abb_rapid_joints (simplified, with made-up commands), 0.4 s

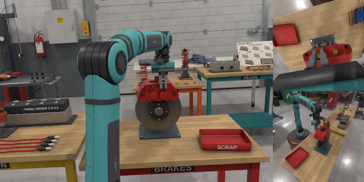R joints 8 4 88 0 88 -23, 694 -85 1028, 0 0 -100, -26 97 0, 12. Base. Camera -517 -306 1322, 93 28 -25, 27 -96 -6
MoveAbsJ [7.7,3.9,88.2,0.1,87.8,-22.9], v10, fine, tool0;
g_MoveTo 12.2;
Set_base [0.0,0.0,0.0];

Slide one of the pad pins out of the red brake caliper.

MoveAbsJ [8.4,2.1,90.3,0.1,87.6,-23.6], v30, fine, tool0;
g_MoveTo 0.0;
